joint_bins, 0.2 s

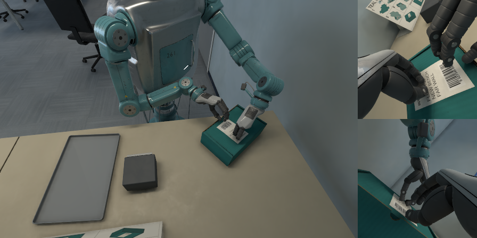R joints 11 12 -59 114 -68 -66 70, 449 -26 895, 74 -2 -67, 67 -2 74, 23, tips 15 27 124, 21 64 126, 4 64 125. L joints 61 6 -50 68 65 -72 -40, 538 -30 877, 1 -1 -100, -15 99 -1, 9, tips 18 -36 122, 21 -58 123, 4 -61 123. Torso joints 300. Base. Camera 644 -485 1464, -45 43 -78, 70 72 0

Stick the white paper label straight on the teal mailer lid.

127 128 127 129 127 127 128 55 128 128 128 128 128 128 128 128 128 128 128 128 128 128 128 128 28 128 128 128 128 128 128 128 128 128 128 128 128 128
